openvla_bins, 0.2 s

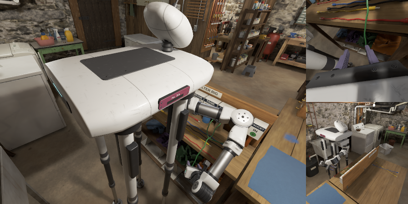R 228 357 806, 12 -5 99, 96 27 -10, 48. Base. Camera 1625, 4 -81 -59

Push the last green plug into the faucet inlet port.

128 155 151 134 146 141 112 128 128 128
